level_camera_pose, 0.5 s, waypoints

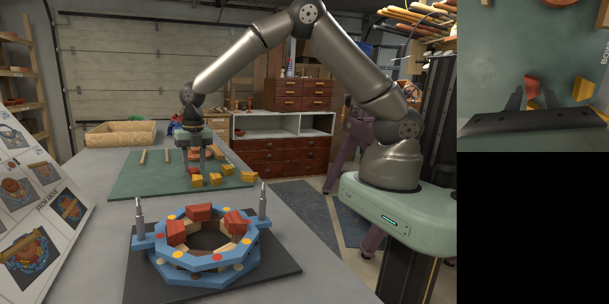R -106 252 727, 0 100 0, 93 0 38, 42. Base. Camera 293, 0 27 96, 100 -1 0
R473563432500600500593500538042 B500500500

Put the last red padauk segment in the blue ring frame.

R473565432500600500593500537018
